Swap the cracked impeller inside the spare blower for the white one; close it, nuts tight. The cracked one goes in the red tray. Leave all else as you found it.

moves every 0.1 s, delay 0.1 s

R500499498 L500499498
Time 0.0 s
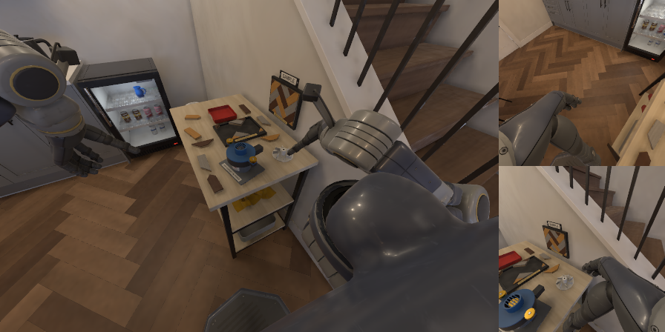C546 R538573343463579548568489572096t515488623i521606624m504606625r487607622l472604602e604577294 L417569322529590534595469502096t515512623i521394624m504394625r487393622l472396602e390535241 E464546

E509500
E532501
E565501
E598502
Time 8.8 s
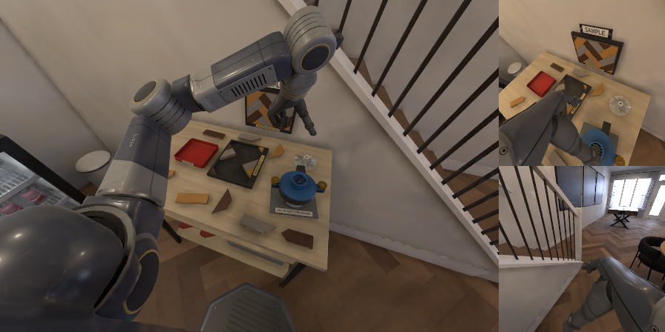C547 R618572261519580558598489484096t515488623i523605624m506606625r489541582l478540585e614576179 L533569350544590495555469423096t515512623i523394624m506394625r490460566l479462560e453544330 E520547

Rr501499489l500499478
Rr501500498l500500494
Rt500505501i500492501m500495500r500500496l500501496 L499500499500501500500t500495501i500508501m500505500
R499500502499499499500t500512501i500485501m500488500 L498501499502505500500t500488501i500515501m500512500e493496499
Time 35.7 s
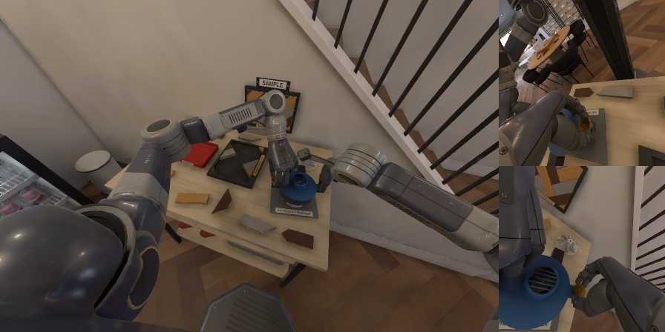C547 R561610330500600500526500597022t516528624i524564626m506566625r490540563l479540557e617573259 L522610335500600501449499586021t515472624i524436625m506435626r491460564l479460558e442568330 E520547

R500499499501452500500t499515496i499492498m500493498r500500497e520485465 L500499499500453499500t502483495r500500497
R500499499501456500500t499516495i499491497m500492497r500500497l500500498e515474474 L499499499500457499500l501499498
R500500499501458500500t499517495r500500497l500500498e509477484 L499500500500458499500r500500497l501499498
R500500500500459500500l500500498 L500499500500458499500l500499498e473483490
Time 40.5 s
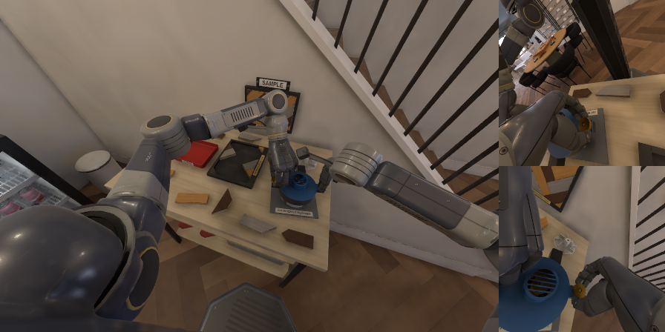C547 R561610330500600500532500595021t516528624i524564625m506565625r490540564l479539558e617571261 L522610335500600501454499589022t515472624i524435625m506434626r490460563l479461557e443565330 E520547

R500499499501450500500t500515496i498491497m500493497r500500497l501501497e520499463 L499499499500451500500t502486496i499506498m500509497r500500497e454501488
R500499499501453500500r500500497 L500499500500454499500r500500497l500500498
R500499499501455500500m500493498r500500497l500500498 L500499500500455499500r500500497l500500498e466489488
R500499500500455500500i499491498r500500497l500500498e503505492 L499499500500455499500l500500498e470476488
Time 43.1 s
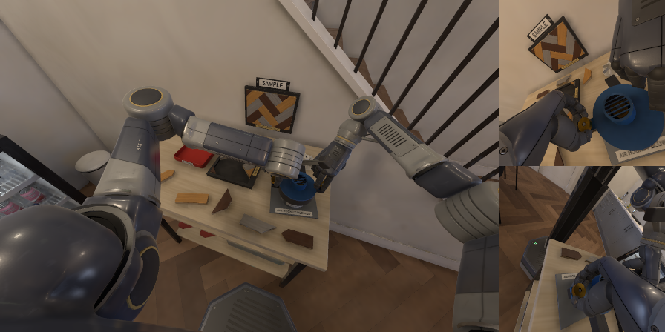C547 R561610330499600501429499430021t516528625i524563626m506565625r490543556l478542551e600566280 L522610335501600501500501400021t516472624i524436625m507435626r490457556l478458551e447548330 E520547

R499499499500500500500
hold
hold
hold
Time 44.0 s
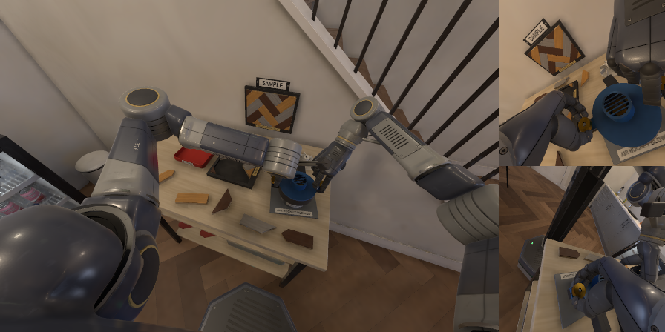C547 R561610330500600500418500443024t514526625i525564626m506566625r490543556l478542551e604568276 L522610335500600500484500401024t517474625i524434625m506434626r490457556l478458551e440548329 E520547

R500499499500548500500t500496500i499505500m500504500 L499500499500549500500i500497500e448504486
R500499498500547501500t500498500i499505500m500503500r500498504l500498504 L499499499500548500500e456499484
R500499498500542501500i500502500m500501500r500499504l500499503 L499499499500543499500m500498500r500500501l500500501
R500500499500539501500r500500505l501497504e518502470 L500499499500540499500i500501500
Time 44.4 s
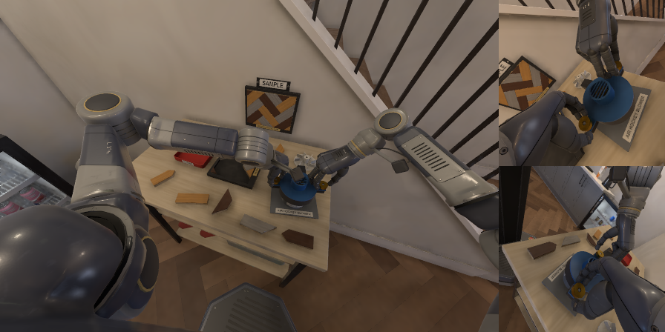C547 R561610330500600500400500499032t514523624i524570626m506570625r490542557l478541552e615571264 L522610335499600500432499427030t516476625i524431625m506431626r490457556l478458551e426548324 E520547

R500500499500537501500t501501500r500499505l501498503 L500498500500539499500
R500499499500537500500r500499505l501499503 L500498500501538499500t499500499i499500500m500500499r500501502l501502503
R499499499500537500500r500499503e511488480 L500499499501537499500i500499500l500501503e500522502
R499499499500538500500r500500502l500500501 L500500499500538500500t499500500
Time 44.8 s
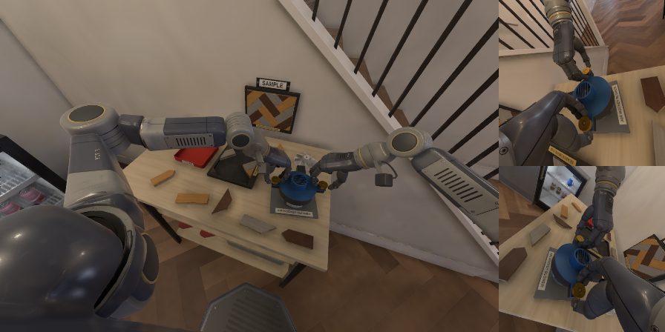C547 R561610330500600500420500559031t515524624i524570626m506570625r490540564l479538557e623568250 L522610335500600500401500483030t516476624i524431625m506429625r490458558l478459553e419556322 E520547

R500499499500539501500l500500501 L500499499500540500500r500500502l500500502e517523509
R499499499500540501500l500500501 L500499499500541500500r500500503l501501503
R499499499500541500500e496511509 L500499499501541500500m500501500r500500504e528514511
R499499499500542500500l500501501e489537519 L499500499501542500500l501501503
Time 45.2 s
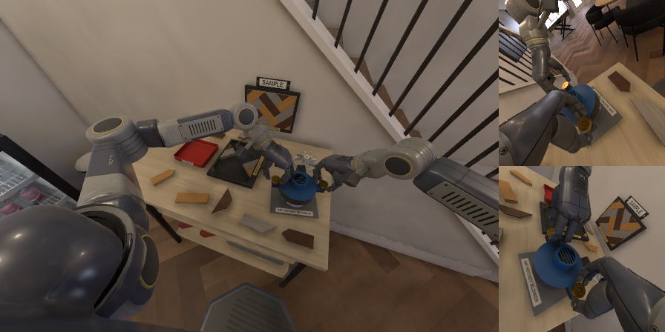C547 R561610330500600500459500591031t515524624i524570626m506570625r490540566l479538559e624560248 L522609335500600500406500534031t515476624i524431625m506429625r490458560l478460556e425563325 E520547

R500500500500546501500e484530528 L499500500500546500500
R500500500500551501500 L500500499500550500500r500500502
R500499500500549500500t500505500i500494500m500495500 L500500499501548501500t500495500i500504500m500504500r500502503l500500501e549496508
R500499499500541499500 L500499499501541501500
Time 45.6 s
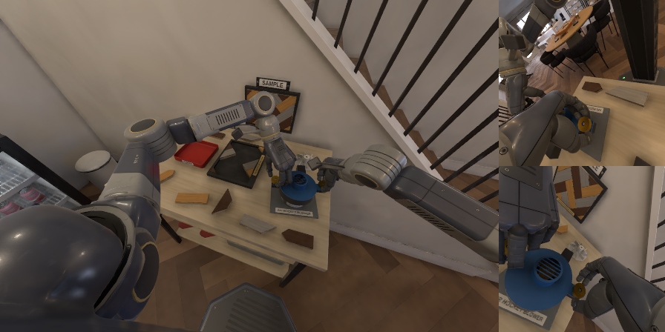C547 R561610330499600501526500597031t515524624i524570626m506570625r490541566l479539559e618571259 L522610335501600500449500586030t515476625i524431625m506430625r490458563l479461559e441566330 E520547

R500500498499529499500t500502500i500494500m500495500 L499499499500528501500t500495500i500505500m500505500
Rt501500500i500494500m500495500 L499500499500512500500t500499500i499500500m500500501
R499500499499495500500t501504499i499497499m500499499 L499500499501494500500t500493498i499502499m500502499r500499499e494496500
R499500499499479500500t502511497i499496498m500497498r500500499l500500499 L499500499501478500500t500488497i499504499m500505498r500500497l500500497
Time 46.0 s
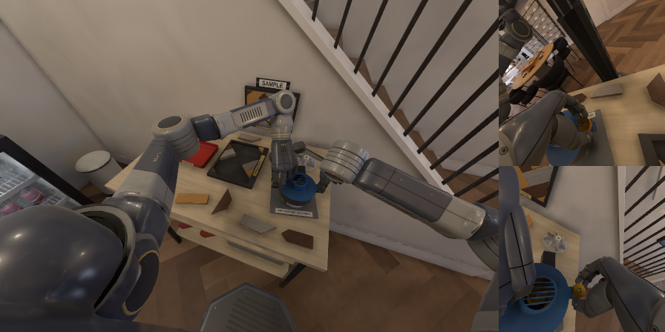C547 R561610330500600501562499578024t514525625i524564626m506564626r490541566l479539559e611571268 L522610335501600500488500599025t516473625i524434625m506433626r490460566l479461559e452564331 E520547

R499500498500465500500t502516496i499494498m500496498r500500497l501500497e521501470 L499499499500464500500t500489497m500505498l501500497
R499500498500454500500t501516496i499492498m500494498 L499499499500454500500r500500497
R499499499500450500500r500500497l501501497e521500462 L499499499500451499500t502490498r500500497l501499498e453503490
R499499499501452500500r500500497 L500499499500452499500t502489498i499505499m500506498r500500497l501500498
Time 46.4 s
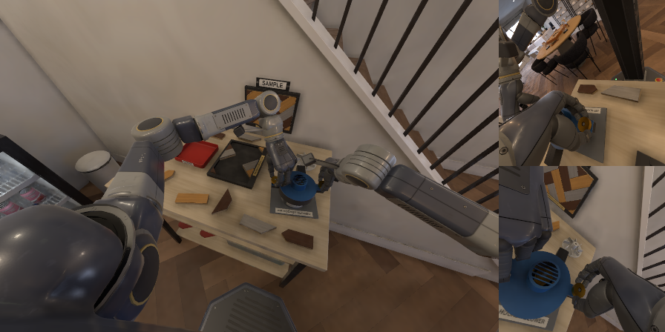C547 R561610330500600500511500599022t515528624i524565626m506564625r490540563l479539557e620571254 L521610335500600501436499577023t514471624i524434625m506433625r490460562l479461556e435566328 E520547

R499499499501455500500i499491497l500500498e508503480 L500499499500454499500t502489497r500500497l500500498e463492488
R499499499500455500500r500500497l500500498 L499499500500456499500t502488496i499506498m500507497r500500497l500500498
R499499499500455500500 L499499500500456499500l500500498e474470488
R499499499501457500500r500501497l500501498 L500499500500457499500i499507498r499499498l500499498
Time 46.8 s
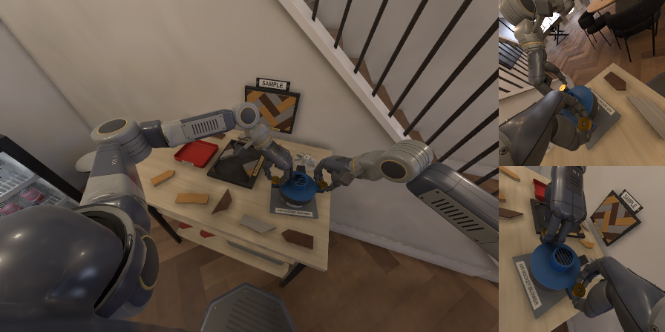C547 R561610330500600500446500584021t514528624i524564625m506564625r490540560l479540554e622574249 L522610335500600501402500519022t515471624i524434625m507434625r491460559l479460554e420558323 E520547

R499499499501461500500 L499499500500461500500t502487496e496458493
R499500499501464500500 L499499500500464500500l500499499e502471497
R499500499500464500500r499501498l500501498 L499499499500464500500t502487497m499507498r500499499l500499499e505494502
R499499499500462499500 L499499499500462499500e510513507
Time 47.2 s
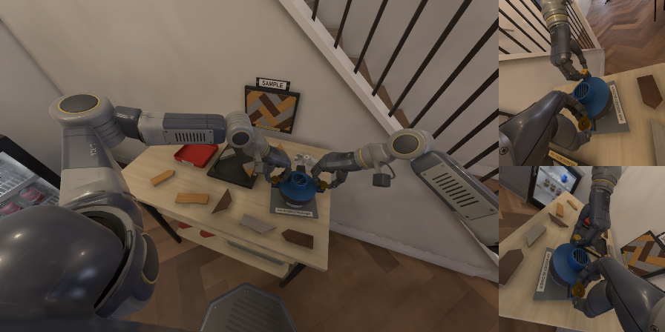C547 R561610330499600501409499541021t514528624i524564625m506564625r490541557l479541552e618576257 L521610335500600501407500463022t515471624i524434625m507434625r490459557l478459552e420547322 E520547

R499499499500461499500 L499499500500461499500e518514511
R499500499501458499500e480485533 L499499500500458500500r500498499
R499500499501454499500 L500499500500453500500t501490497m500506498
R500499499500453499500 L500499500500452499500t500492498i499506499m500504499e548495514
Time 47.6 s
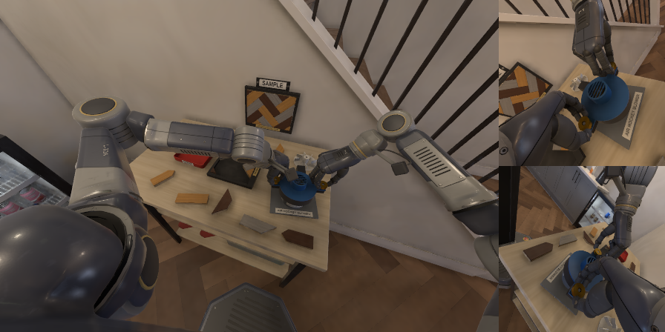C547 R561610330500600501402500480021t515528624i524564625m506564625r490542556l478542551e609571271 L522610335500600500445500417021t516471624i524434625m506435625r490458556l478459551e432549327 E520547

R500500499500458500500 L499499500500457499500t500491498
R499500499500467500500t500509498i499495499m500496499r500501500e477485523 L499499500500467500500t500493499i499504499m500503499e539497506
Rt500502500i500499500m500499500r500501500 L499499500500483501500t500498500i500500499m500500499
R500499499500501499500t500499500i500501500m500501500r500499500 L499499500500500501500t501500500i500498500m500498500
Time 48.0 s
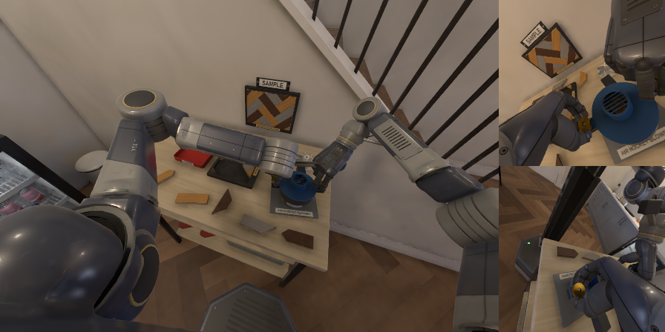C547 R561610330499600500427499432022t515527624i524565626m506564625r490542556l478542551e600566280 L522610335501600500498500400022t515472625i524435625m506435625r490457556l478459551e446548330 E520547

R500500499500517499500t500498500i500502500m500503500r500499500 L499499499500517500500t501501499i500497500m500497500
R500500499500531500500t500497500i500503500m500504500e522508479 L499500499500532500500t500502499i500496500m500496500
R500500499501543500500i500503500 L499500499500543500500i500498500
R500499498501549500500i500503500m500502500r500500501l500499501e532511462 L499500498500549500500m500499500e451502485
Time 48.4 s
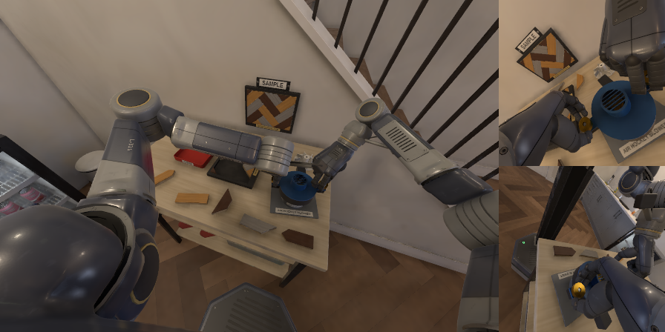C547 R561610330500600500413500451027t515525625i525567626m506567625r490541556l478542551e605568275 L522610335500600500474500403028t516475624i524431625m506432625r490457556l478459551e439548328 E520547

R499499498500546501500m500501500r500499504 L499499498500547500500e460497484
R499499499500541501500i499501500m500501500l500499504 L500499499500542500500r500502504l500501501
R500499499500538501500r500499507l501497505e518500470 L500499500500539499500r500501503l501503503
R500499499500537501500l501499505 L500499500500537499500m500499500r500501503
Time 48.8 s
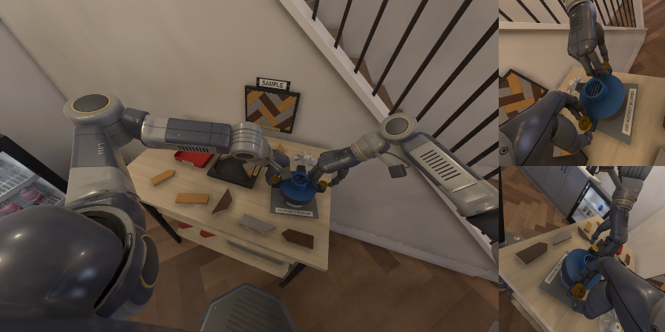C547 R561610330500600500401500517031t515523625i524570626m506569625r490541559l478541552e617572260 L521610335499600500419499441029t516475624i524430625m506431625r490458557l478459551e422549323 E520547

R500499499500537501500r500500504 L500499500500537499500r500500502l501502503
R499499499500538500500r500500502l500501503e510487481 L500499499500538499500t499501500l500499504e502523502
R499499499500538500500t500501500r500500502l500500502 L500499499501539500500i499500500r500500502l500499503
R499499499500539501500 L500499499501540500500r500500502l500500502e518521509
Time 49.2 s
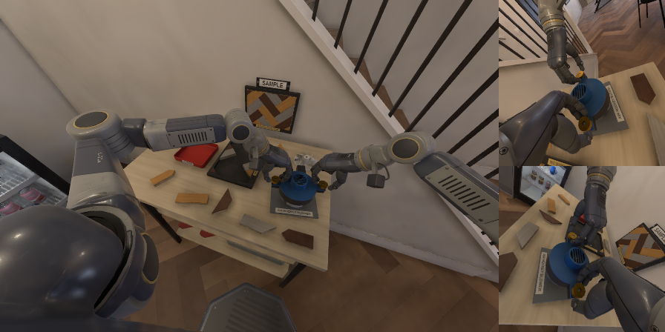C547 R561610330500600500431500572031t515523625i524570626m506570625r490540565l479540558e624566249 L522610335500600500400500500030t515476624i524430625m506430625r490459561l479461556e420560323 E520547

R500500499500540501500e501494499 L500500499500541500500l500500502
R499500499500542500500e494517512 L499500499500543500500r500500502
R499500499500545500500e487534522 L500500499501544500500l500500502
R500499500500549500500 L500500499501547500500r500500502
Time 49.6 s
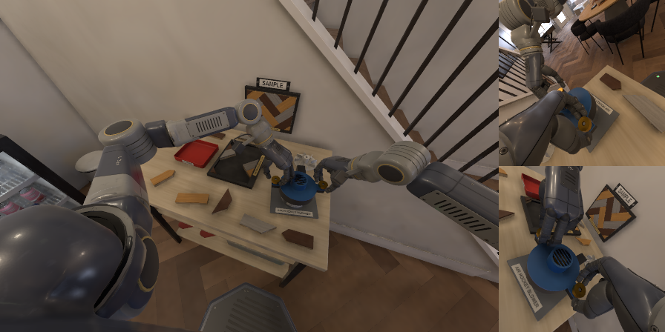C547 R561610330500600500485500599030t515524625i524570626m506570625r490540566l479539559e622570252 L521610335500600500419500559031t515476624i523430625m506430625r490459563l478461559e433565328 E520547

R500499500500551500500t500503500i500496500m500497500 L500500499501551501500t500499500i500502500m501501500r500501503e552497511
R500499500500547500500t500506500i500494500m500495500 L499500499500547501500t500496500i500504500m501504500
R500499499500539500500t500506500i500494500m500495500 L499499499500538500500i500504500e539492504
R500499499499524500500t500501500i500494500m500495500 L499499499501523500500i500504500m500504500
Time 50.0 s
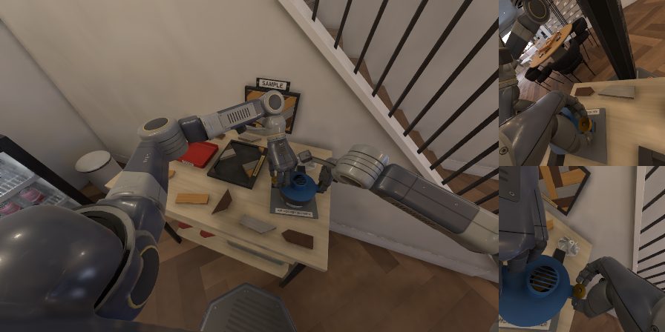C547 R561610330499600501552499585025t514526625i524566626m506567626r490540566l479539559e612571267 L522610335501600500476500597026t515474624i523433625m507432625r490460566l478461560e451564331 E520547

R500499499499508499500t502505499i500497499m500498499 L499499499501507501500t500502500i500505500m500504500
R499500498499490499500t503511497i499496498m500496498r500501498l500500499 L499499499500489501500t500499500i500501500m499500500
R499500498500474500500t503517495i499494497m499494497r500500497l501500497 L499500499500474500500t501492499i500503499m500502499r500500498l501500499
R499500498500461500500i499493498r500500497e523502466 L499500500501460499500t501487497i499505498m500504498r500500497l501500497e461506496
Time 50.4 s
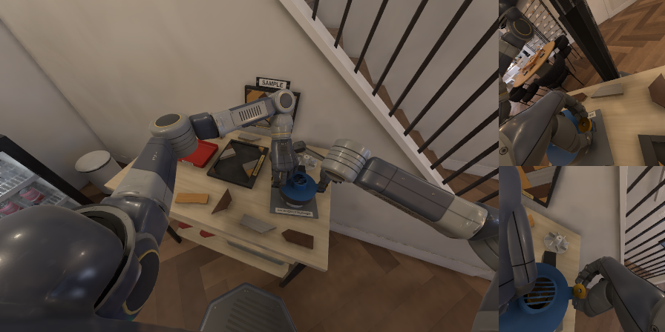C547 R561610330500600501558500581023t515527625i524564626m506566626r490540566l478539559e611571268 L522610335500600500482500598025t515475624i524435626m506434625r490460566l478461560e452563331 E520547

R499499499500452499500t500515496i499492498m500493497r500500497l501501497 L499499499501452500500t501491498i499504499
R500499499500451500500r500500497e521492464 L500499499500451499500r500500497l501500497e456501489
R500499499501455501500t499514496r500500497l500500498e517476470 L500499500500455499500t501492498i499505498m499506498r500500497
R500499499501458500500r500500497l500500498e511475480 L499499500500458499500t500493499i499504499m499504499l501499497
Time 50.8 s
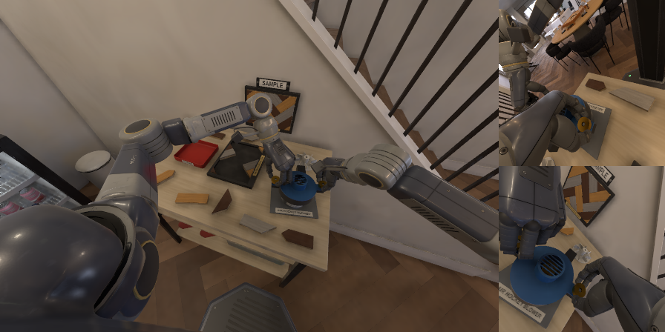C547 R561610330500600500488500599021t516529624i524564625m506566625r490540561l479540555e623567250 L522610335500600501420499561022t516472624i524435625m507434625r490460562l479461556e429565327 E520547

R500499499501459500500e504490491 L499499499500459499500t500492498i499505498m500505498r500500497
R500499500500459500500r500501497l500501498 L500499500500459499500t500490497l500500498e476473489
R500499500500460500500 L500500500500460499500t500489497i499506498m500506498r499500497l500500498
R499499500500463500500e492516515 L499499500500463500500e495462493
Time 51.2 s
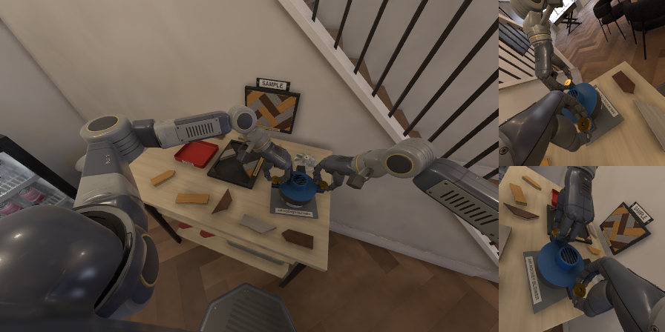C547 R561609330500600500433500574021t515529624i524564625m506566625r490541558l479541552e623567250 L522609335500600501400500503022t516472624i523435625m506434625r491460559l479461553e419553322 E520547

R500499500501465500500r499501499l500501499 L499499500500465500500r500499498l500499499
R499500499501465500500 L499500500500466499500l500499499e506480499
R499500499500464499500 L499500500499465499500e508507505
R499500500500463499500r500501499 L499500500499462500500r499499499l500499499e514523512
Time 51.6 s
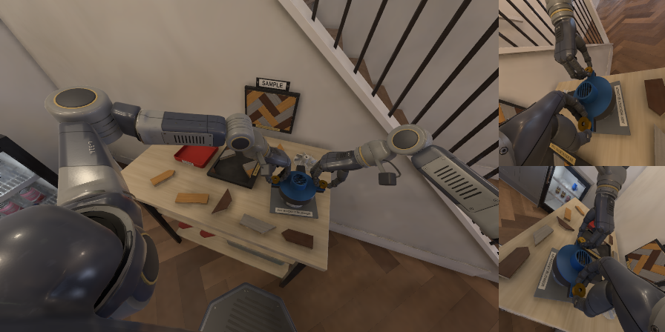C547 R561610331499600501407499536021t515529624i524564625m506566625r490542557l478542551e620571256 L521610335500600501409500459022t516471624i523435625m506434625r490459557l479460552e420544321 E520547

R499500500500461499500 L499499500500460500500
R499500499500456499500e473491538 L499499500501455500500
R499499499501452499500 L499499500501452500500t499490497r500498499
R499499500501456499500 L499499500501455499500
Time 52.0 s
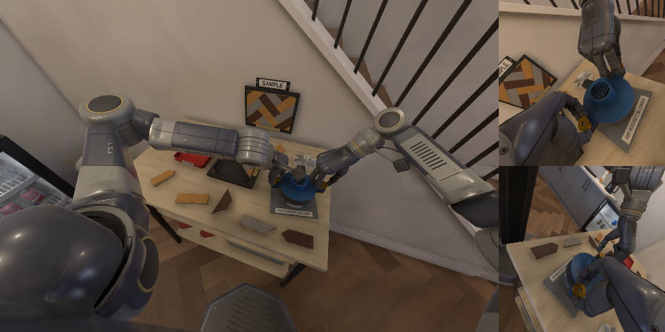C547 R561610330499600500405500468021t515529624i524564625m506566625r490542556l478542551e607569273 L522610335500600500456500410022t516471624i523435625m506434625r490458556l478459551e436548328 E520547

R499500500500463499500e471488528 L498499500500462500500e540499508
R499499499500477499500 L498499500500477500500
Lt499491498i500504499m500505498
R499500499500499499500 Lt499489497
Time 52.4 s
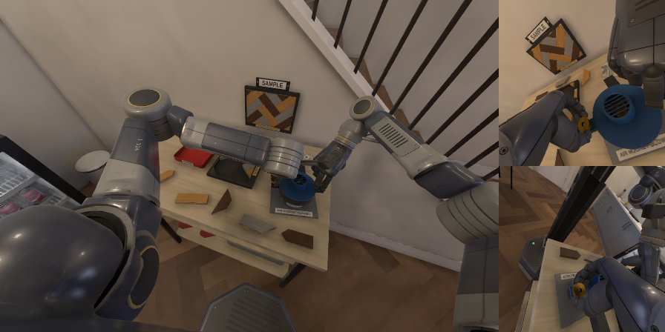C547 R561610330499600501428499430021t515529624i524564625m506566625r490542556l478542551e600565280 L522610335501600501500501400022t515472624i523436625m506435625r490457556l478459551e447548330 E520547

Lt499488497i499504499m500505498
Lt499487497i499505499m500506498
R499497499 L498498499
R499495499 L498495499
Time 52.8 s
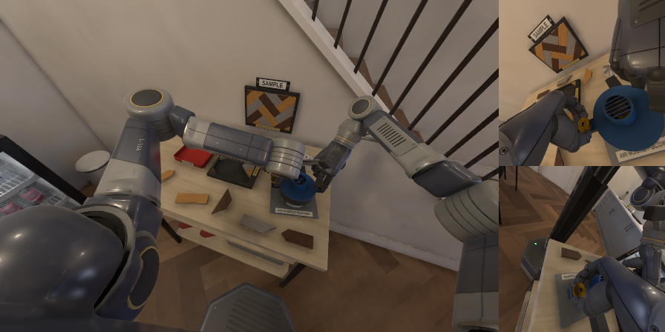C547 R561610330499600500428500430021t515529624i524564625m506566625r490542556l478542551e600565280 L522610335501600501501501400022t515472624i524436625m507435625r490457556l478459551e447548330 E520547

R499494499 L498494500
R499496499
hold
L498499499
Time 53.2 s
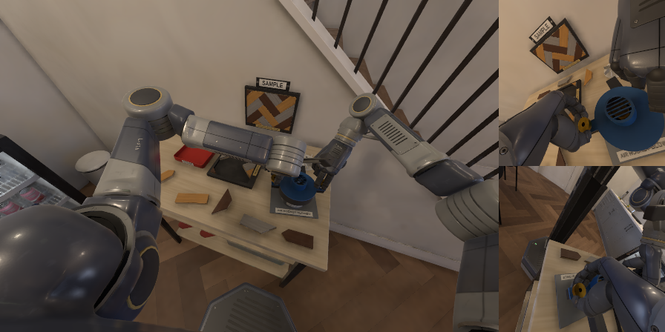C547 R561608330499600500428500430021t515529624i524564625m506566625r490542556l478542551e600565280 L522608335501600501501501400022t515472624i524436625m507435625r490457556l478459551e447548330 E520547

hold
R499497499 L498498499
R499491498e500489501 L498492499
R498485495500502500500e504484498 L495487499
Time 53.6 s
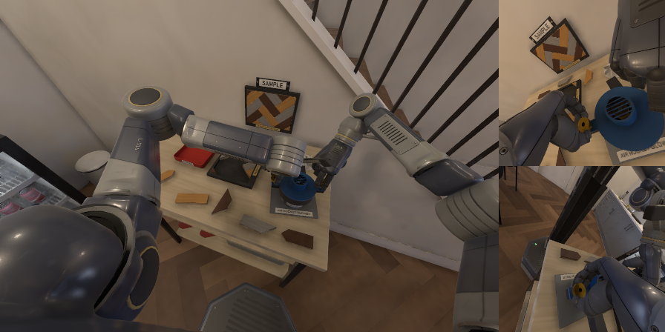C547 R561607330499600500428500430021t515529624i524564625m506566625r490542556l478542551e600563280 L522608335501600501501501400021t514472624i524436625m507435625r490457556l478459551e447547330 E520547

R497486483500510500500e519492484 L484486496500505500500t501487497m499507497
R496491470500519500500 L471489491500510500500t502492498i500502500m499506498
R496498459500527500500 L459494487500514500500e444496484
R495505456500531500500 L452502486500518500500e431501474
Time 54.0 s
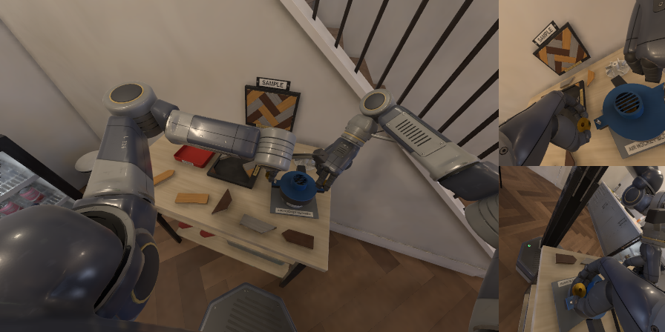C547 R560603321500600501416501446021t515529624i524564625m506566625r490542556l478542551e613562267 L513602333501600501491501400021t515472624i524436625m506434625r490457556l478459551e431544325 E520547

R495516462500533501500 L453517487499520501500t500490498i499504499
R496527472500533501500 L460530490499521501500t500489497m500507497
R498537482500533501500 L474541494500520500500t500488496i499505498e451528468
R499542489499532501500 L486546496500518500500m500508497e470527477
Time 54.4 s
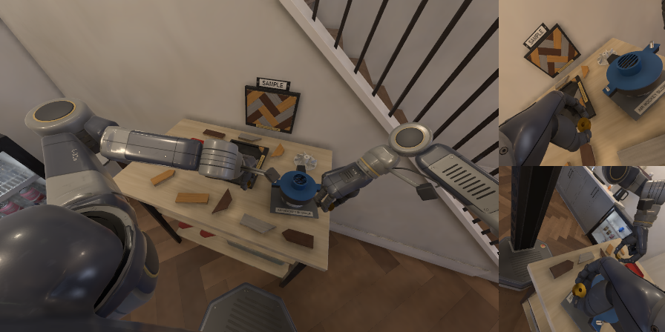C547 R558612307501600501400501492021t515529624i524564625m506566625r490542556l478542551e624571246 L495612329500600500462500408021t515472624i524437625m506435625r490457556l478459551e404553311 E520547

R500540493500528500500e504524469 L493541497500514500500t501486496i499506498m500509497e482523486
R500533495500522500500e501521476 L495532498500510500500e489518489
R499524496500514500500e500514485 L497524498500506500500e494514494
R499518498501507500500e499508492 L498517499
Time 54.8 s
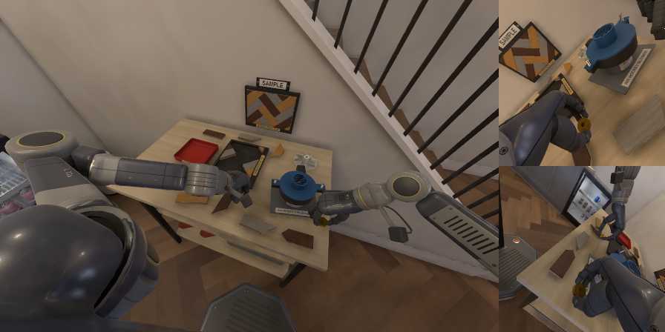C547 R558627305500600500404500527021t515529624i524564625m506566625r490542556l478542551e625579236 L492627327500600500445500416021t515472624i524437625m506435625r490457556l478459551e399560307 E520547

R500515499 L499513499500501500500
R500512499t500510497i498495498m500494498 L500511499t501490498i500504499m500506498
R500507499500500500500t500503500i500498500m500498500 L500506499t500497500i500501500m500502500
Rt500499500i500501500m500501500 Lt500501500i500499500m500499500
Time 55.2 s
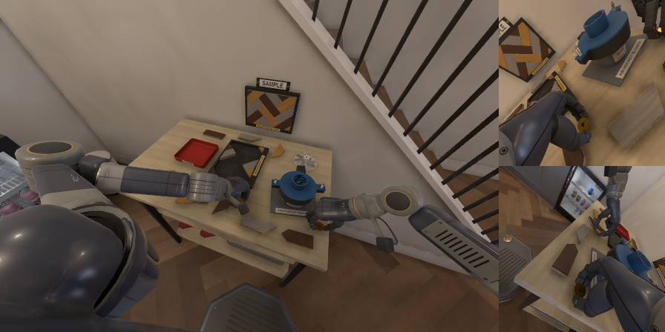C547 R558635305500600500406500534022t515528624i524564625m506566625r490542556l478542551e625582234 L491635327500600500443500418021t515472624i524437625m506435625r490457556l478459551e399565306 E520547

Rt500498500i500502500m500502500 Lt500502500i500498500m500498500
Rt500497500i500504500m500504500 Lt500503500i500496500m500497500
Rt500496500i500506500m500505500r500500501 Lt500504500i500494500m500495500
Rt500495500i500507500m500505500r500498503l500500503 Lt500504500i500493500m500495500r500501502l501502503
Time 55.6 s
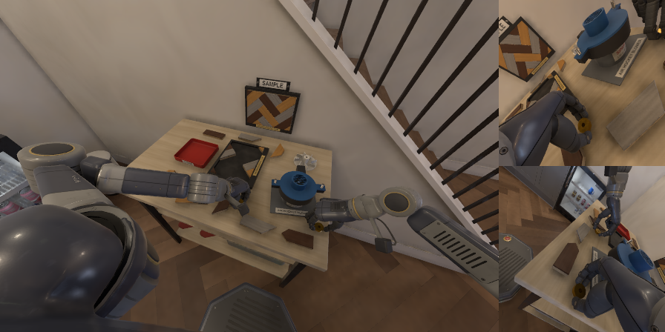C547 R558635305500600500406500534027t514526625i524566625m506568625r490542556l478542551e625583234 L491635327500600500443500418026t515475624i524435625m506432625r490457556l478459551e399565306 E520547

Rr500498506l501498505 Lt500503500m500496500r500502506l500502505
Rr500499504l500499503 Lt500502500i500497500r500501504l500501504
Rt501499500r500500502l500498504 Lr500501506l500500502
Rr500500502l501498503 Lr500501505l501500502e496514495
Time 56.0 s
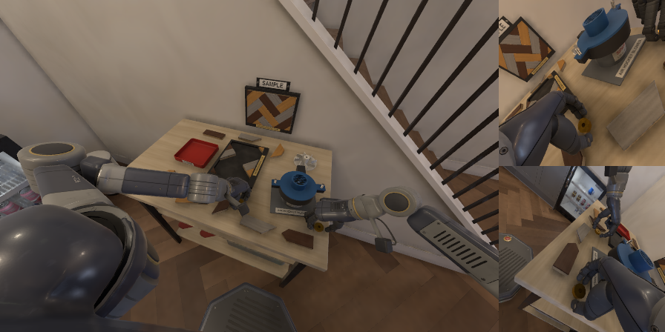C547 R558635305500600500406500534037t514521625i524573625m506573625r490540561l478540555e625582234 L491634327500600500443500418036t514479624i524428625m506427625r490459560l478461555e399565306 E520547

Rl501499503 Le495527490
Ri499500500r500500502 Ll500500502e496531488
Rr500500502l500500501 Lr500500501l500500502e498530488
Rr500500502l500500501 L500499500e499527489
